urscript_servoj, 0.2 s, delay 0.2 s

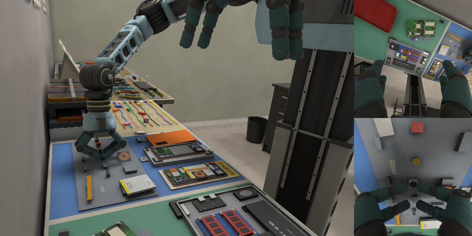R joints 44 65 -79 86 -99 51 38, 428 -362 15, 6 17 -98, -94 33 0, 12, tips 19 -14 109, 19 14 109, -19 13 109, -19 -13 109. L joints 89 19 -76 94 -90 103 -16, 449 22 350, 0 0 -100, 0 -100 0, 112, tips 19 66 131, 19 -66 131, -19 -66 131, -19 66 131. Torso joints 810. Base. Camera 726 201 356, -68 -66 -32, -71 70 7
servoj([0.7652, 1.1429, -1.3764, 1.4966, -1.7199, 0.8972, 0.6572]) # right
rq_move(228) # right
set_thumb([0.019, -0.014, 0.109]) # right
set_index([0.019, 0.014, 0.109]) # right
set_middle([-0.019, 0.013, 0.109]) # right
set_ring([-0.019, -0.013, 0.109]) # right
servoj([1.5552, 0.3346, -1.3316, 1.6328, -1.5736, 1.8058, -0.2749]) # left
rq_move(0) # left
set_thumb([0.019, 0.066, 0.131]) # left
set_index([0.019, -0.066, 0.131]) # left
set_middle([-0.019, -0.066, 0.131]) # left
set_ring([-0.019, 0.066, 0.131]) # left
set_torso([0.810])
set_base([0.000, 0.000, 0.0000])

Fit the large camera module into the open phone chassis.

servoj([0.7649, 1.1427, -1.3769, 1.4966, -1.7218, 0.8961, 0.6591]) # right
rq_move(254) # right
set_thumb([0.019, -0.008, 0.109]) # right
set_index([0.019, 0.008, 0.109]) # right
set_middle([-0.019, 0.008, 0.109]) # right
set_ring([-0.019, -0.008, 0.109]) # right
set_base([0.000, 0.000, -0.0001])
